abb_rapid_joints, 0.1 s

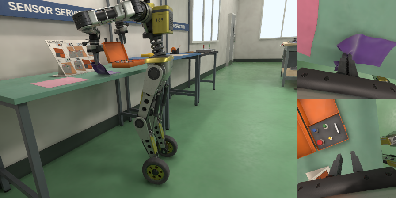R joints 104 55 -99 123 -83 101 -8, 350 -241 1047, -5 -21 -98, -97 25 0, 25. L joints 71 49 -87 118 -106 85 55, 370 169 912, 0 -1 -100, -25 -97 1, 3. Torso joints 459. Base. Camera -379 1312 1011, 31 -91 -28, -95 -31 -5
T_ROB_R: MoveAbsJ [104.5,55.1,-98.6,123.1,-83.2,100.8,-8.1], vmax, fine, tool0;
T_ROB_R: g_MoveTo 24.9;
T_ROB_L: MoveAbsJ [71.4,48.6,-87.0,117.5,-105.6,85.5,54.9], vmax, fine, tool0;
T_ROB_L: g_MoveTo 2.7;
Set_torso [459.3];
Set_base [0.0,0.0,0.0];

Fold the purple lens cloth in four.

T_ROB_R: MoveAbsJ [104.5,55.2,-98.7,123.1,-83.3,100.7,-8.2], vmax, fine, tool0;
T_ROB_L: MoveAbsJ [71.9,46.7,-87.1,117.7,-105.7,86.8,56.9], vmax, fine, tool0;
T_ROB_L: g_MoveTo 0.3;
